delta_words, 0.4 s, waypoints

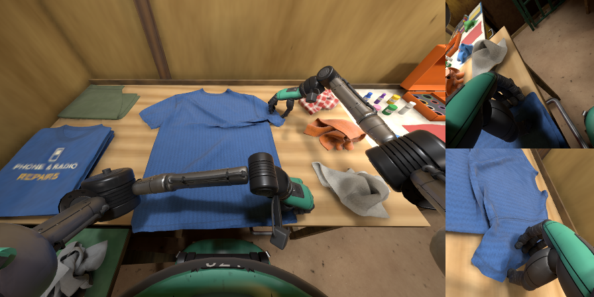R 247 443 528, -4 100 3, -83 -5 55, 36, tips 15 21 124, 21 72 125, 4 72 125, -13 73 122, -28 75 110. L 184 444 114, 3 100 1, -100 3 1, 33, tips 15 -23 124, 21 -71 125, 4 -71 125, -13 -72 122, -28 -73 109. Base. Head 0 46. Camera 1279, 0 80 60, 100 0 0

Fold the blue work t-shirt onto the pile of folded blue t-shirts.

R left 3 down 4 away 2 tipaway 0 close 24t502523494i500489497m500494498r500494500l500495500 L left 4 down 4 tipaway 0 close 24t502477494i499512497m500507498r500507500l500506500 B500500500 E500499
